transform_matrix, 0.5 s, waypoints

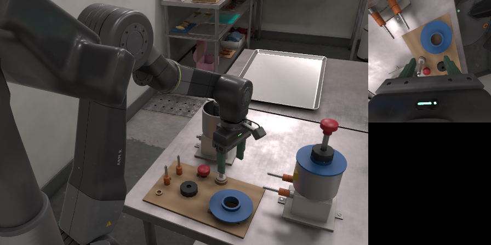R 258 -420 159, 0 0 -100, -45 89 0, 72. Base. Camera -424 -85 791, 80 -24 -55, -31 -95 -4
matrix: -0.893 -0.451 0.002 0.258 -0.451 0.893 0.002 -0.420 -0.003 0.001 -1.000 0.159; gripper: 0.072
base: 0.000 0.000 0.000

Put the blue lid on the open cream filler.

matrix: -0.893 -0.450 -0.002 0.218 -0.450 0.893 0.002 -0.409 0.001 0.003 -1.000 0.082
